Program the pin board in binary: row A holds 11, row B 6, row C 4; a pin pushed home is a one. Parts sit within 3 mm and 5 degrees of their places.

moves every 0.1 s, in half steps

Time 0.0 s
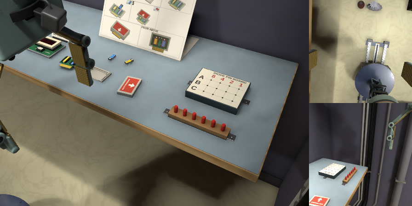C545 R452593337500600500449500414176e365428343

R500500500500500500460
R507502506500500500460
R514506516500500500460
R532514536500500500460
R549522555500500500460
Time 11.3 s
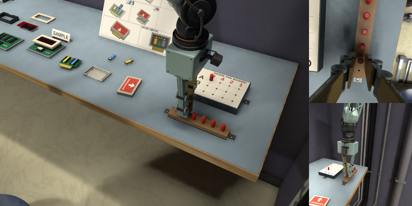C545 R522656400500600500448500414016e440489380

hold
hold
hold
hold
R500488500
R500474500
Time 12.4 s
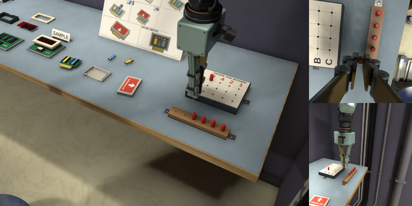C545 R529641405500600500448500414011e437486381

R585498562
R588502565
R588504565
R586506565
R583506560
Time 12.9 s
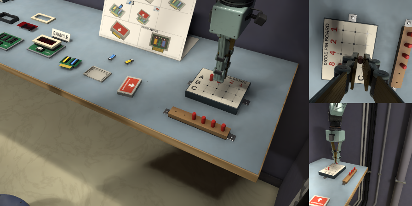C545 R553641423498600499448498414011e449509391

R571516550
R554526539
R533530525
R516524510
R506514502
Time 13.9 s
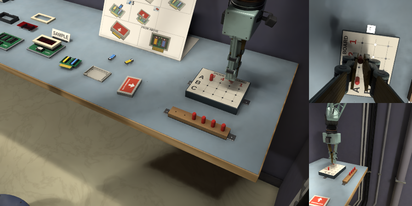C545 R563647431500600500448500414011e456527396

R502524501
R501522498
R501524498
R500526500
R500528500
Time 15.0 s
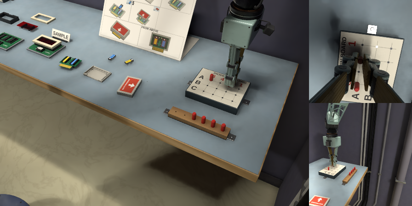C545 R563654431500600500448500414011e457530396

hold
hold
R500500500
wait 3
R500500500500500500510
R500500500500500500506
hold
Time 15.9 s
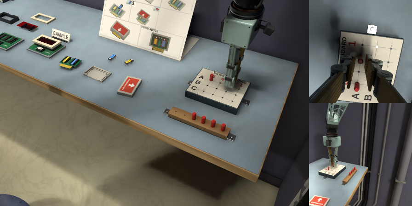C545 R563653430500600500448500414019e457530396

hold
R500494500
R500478500
R495464497
R482456483
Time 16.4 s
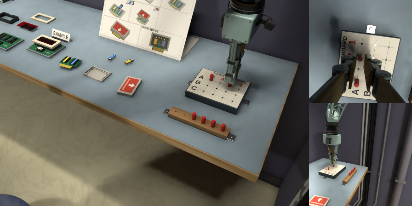C545 R562648430500600500449500414017e456528395

R464462463
R443474443
R430490429499500502504
R423496423
R424498421
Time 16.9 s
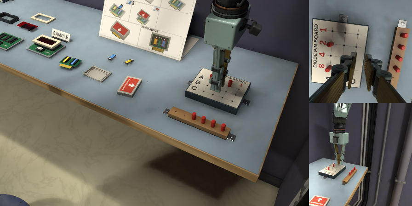C545 R546644413502600501449501414021e447503387

R423498423
R427504426
R433516432
R448534447
R471550469
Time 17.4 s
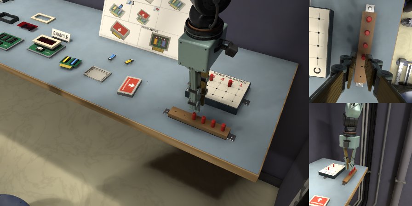C545 R530647397502600501448502414021e440488377

R491554489
R498542499
R500522500
hold
hold
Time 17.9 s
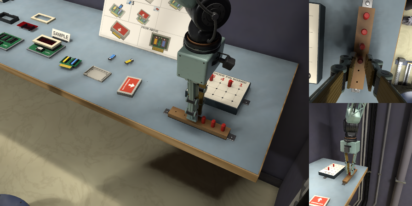C545 R529656396500600500448500414021e443492377

hold
R500500500500500500478
hold
hold
hold
hold
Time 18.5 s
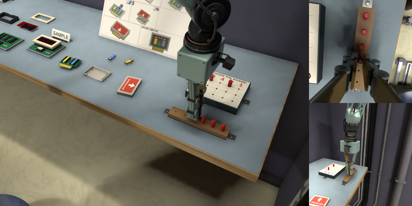C545 R529656396500600500448500414011e443492377

hold
R500496500
R500484500
R501464502
R507440506
R522432516
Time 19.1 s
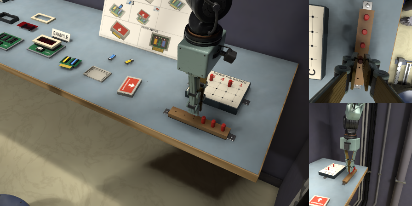C545 R529649396500600500448500414011e440488377

R550448536
R573476553
R585496562
R589500563
R590504566
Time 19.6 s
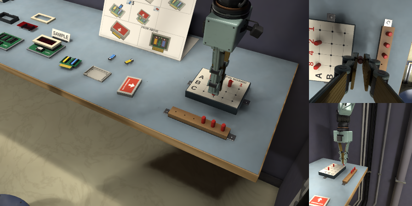C545 R547641409498600499448498414011e447502383

R589506563
R585506560
R577510554
R562518546
R545528533
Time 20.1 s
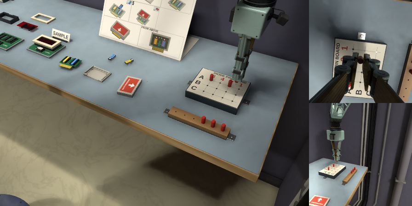C545 R567642424498600499449498414011e458531392

R526528517
R511524505
hold
R500504500
hold
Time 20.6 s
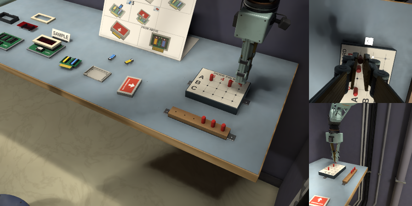C545 R570647426500600500448500414011e460537393

hold
R502508501
R502518501
R500524500
R500522500
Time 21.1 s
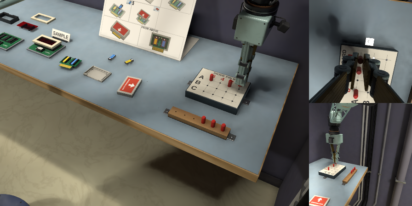C545 R570650426500600500448500414011e460539393

R500522500
R500528500
R500532500
R500530500
R500532500
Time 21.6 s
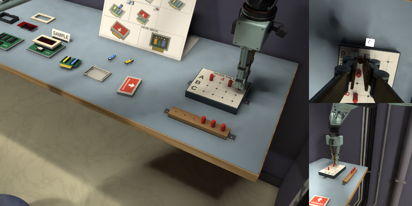C545 R570653426500600500448500414012e461541393

R500520500
R500508500
R500496500
R500494500
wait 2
R500500500
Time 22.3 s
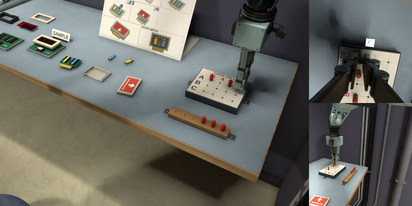C545 R570654426500600500448500414011e461541393

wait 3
R500500500500500500510
R500500500500500500506
hold
hold
R500494500
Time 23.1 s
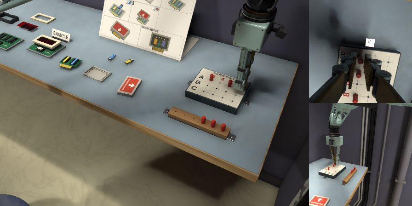C545 R571654426500600500448500414017e461541393

R500478500
R495462495
R482456483
R464462465
R446474448
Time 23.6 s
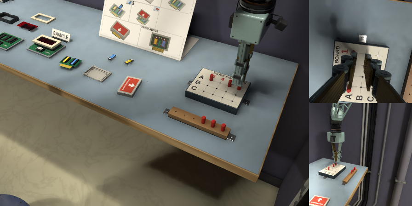C545 R567645423500600500448500414017e457528391

R433488434500498500504
R426498428
R425498426
R423498423
R425502426
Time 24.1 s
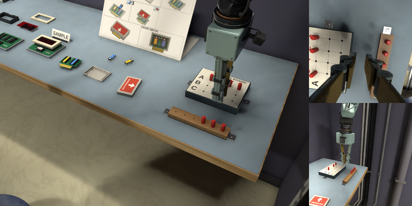C545 R546644402502600501449502414021e447499380

R431514434
R443530443
R466546466
R487552486
R499544498
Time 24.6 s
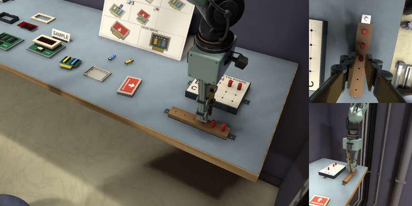C545 R535654392501600501449501414021e444493374

R500528500
hold
hold
R500500500
hold
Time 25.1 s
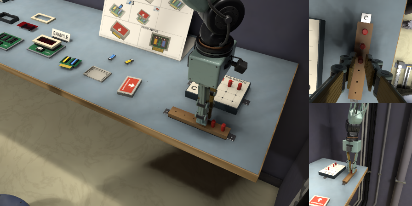C545 R535656392500600500449500414021e446496374

R500500500500500500478
R500500500
hold
hold
hold
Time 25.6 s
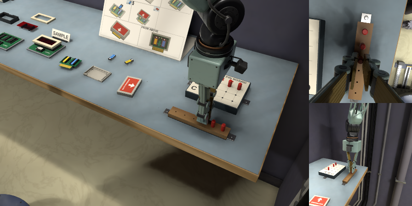C545 R535656392500600500449500414011e446496374

hold
R500496500
R500486500
R501468502
R502444507
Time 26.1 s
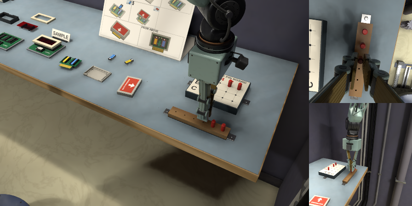C545 R536652392501600500449500414011e445494374

R509432519
R520444547
R534470573
R541490592
R544500597500500500500
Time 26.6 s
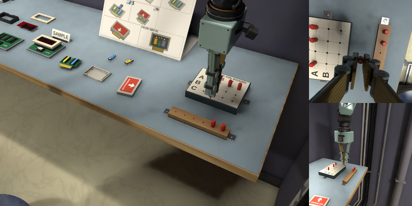C545 R542641406499600499449499414011e444496381

R542504596
R538508589
R530516572
R523526552
R513528528
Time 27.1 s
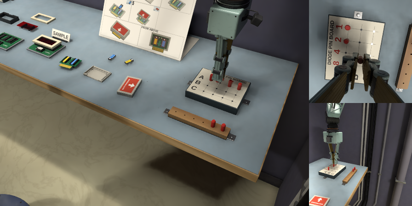C545 R551644426499600499449499414011e449511393

R505522512
R501512502
hold
hold
R500508500
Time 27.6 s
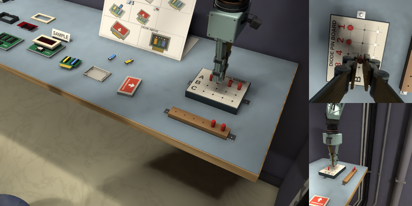C545 R552647428500600500449500414011e450512394

R498518499
R500524500
R500522500
R500524500
R500526500
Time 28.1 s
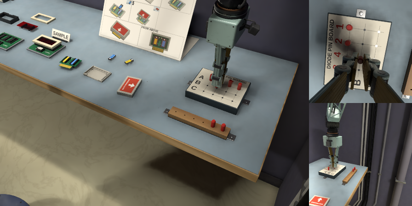C545 R551652428500600500449500414011e451515394

R500532500
R500532500
R500532500
R498524499
R498506499
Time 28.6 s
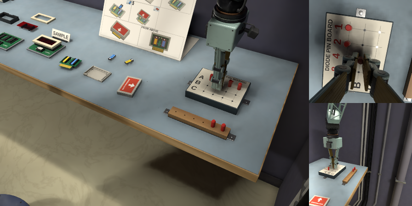C545 R552654428500600500449500414011e451516395

R498494499
R500492500
hold
R500490500
hold
